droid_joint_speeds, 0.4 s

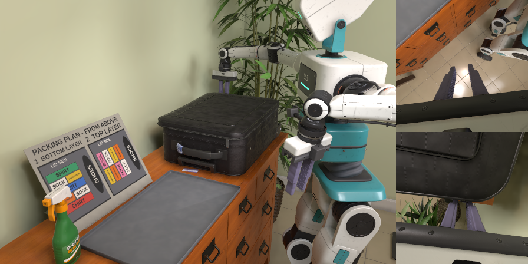R joints 108 75 -121 43 106 -85 82, 385 -711 145, 2 4 -100, 89 -45 0, 20. L joints 64 113 -62 141 -72 76 -29, 247 350 189, 7 -20 -98, -85 -53 5, 32. Torso joints 386. Base. Camera 513 1252 687, 1 -94 -35, -100 -1 0

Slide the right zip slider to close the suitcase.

[0.06, 0.08, 0.00, 0.13, -0.07, -0.01, 0.06, 1.00, 0.00, 0.01, 0.00, 0.00, 0.00, 0.00, 0.00, 0.75, 0.000, 0.000, 0.000, 0.000]
